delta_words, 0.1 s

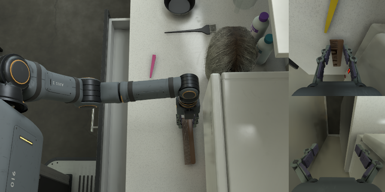R 158 1207 -94, 0 100 0, 1 0 100, 106. L 75 1273 338, 2 96 -27, 100 0 6, 39. Camera 1311, -6 94 33, 100 7 0

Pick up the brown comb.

R right 0 tipaway 0 L left 6 up 39 away 19 ccw 1 close 38
